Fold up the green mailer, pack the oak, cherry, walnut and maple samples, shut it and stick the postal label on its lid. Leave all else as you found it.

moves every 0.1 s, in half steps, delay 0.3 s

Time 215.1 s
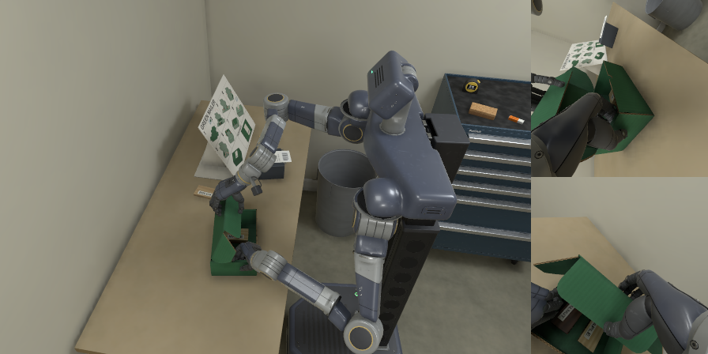C543 R475764495499600499401499488052t517508624i521575625m504574625r487571622l472573609e516716577 L488798464449586507499507400004t514463624i521445625m504444626r488443622l472450609e570764388

R493502509500504510500t497508500m500496500l500497500e503500504
Rt497508499i499495499r500498500l500497500
Rt497508499i499494499m500496499l500496500 Lt508462480l503501499
Rt497508499i499493499m500495499
hold
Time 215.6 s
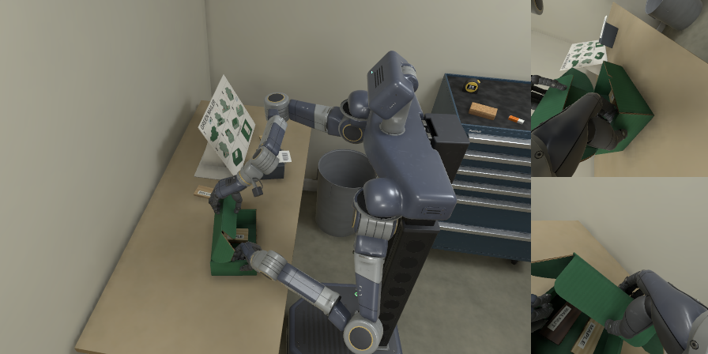C543 R472765496491600499401491491044t517511625i521570625m504570625r487568622l472569609e516716578 L488798464449586507499507400004t514463624i521445625m504444626r488443622l472450609e570764388

Rt499509499i500494499r500498499l500499500
hold
Rt500512499i500492499m500495499l500498500
Rt500513498m500494499
Rt500514498i499491498m500494499l500498500
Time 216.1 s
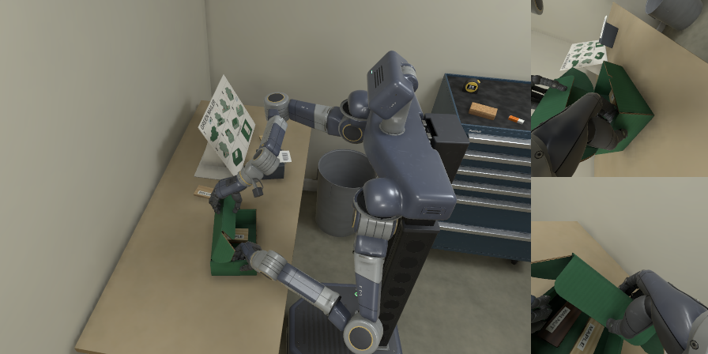C543 R472765496490599499401489491039t515514624i521568625m504567625r487566622l472564609e516716578 L488798464449586507499507400004t515463624i521445625m504444626r488443622l473449608e570764388

Rt500514498i499489498m500493499l500497500
Rt501514498i499489497m500492498
Rt501514498m500492498l500497500
Rt501513497i500490497m500493498l500497500
Rt501508499i500493499m500495499
